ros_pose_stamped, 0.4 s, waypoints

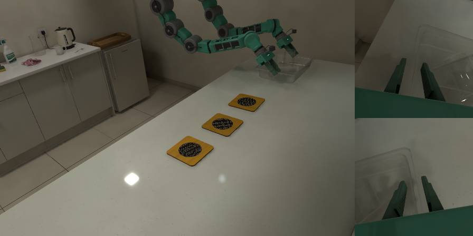R 748 -143 1106, 71 0 -71, 0 -100 0, 36. L 730 167 1105, 71 -1 -71, 0 -100 2, 36. Base. Camera 1285 -1525 1731, -60 61 -53, 75 65 -10
right_pose: {position: {x: 0.7484, y: -0.1430, z: 1.1057}, orientation: {x: -0.924, y: 0.000, z: -0.383, w: 0.001}}
right_gripper: {position: 0.0360}
left_pose: {position: {x: 0.7297, y: 0.1669, z: 1.1055}, orientation: {x: 0.924, y: 0.003, z: 0.383, w: 0.007}}
left_gripper: {position: 0.0360}
base: {forward: 0.0000, left: 0.0000, turn_left: 0.000}

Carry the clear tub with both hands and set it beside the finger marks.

right_pose: {position: {x: 0.6826, y: -0.1431, z: 1.1994}, orientation: {x: -0.928, y: -0.001, z: -0.373, w: 0.000}}
left_pose: {position: {x: 0.6644, y: 0.1650, z: 1.1987}, orientation: {x: 0.927, y: 0.001, z: 0.376, w: 0.000}}
base: {forward: 0.0000, left: -0.0002, turn_left: 0.000}
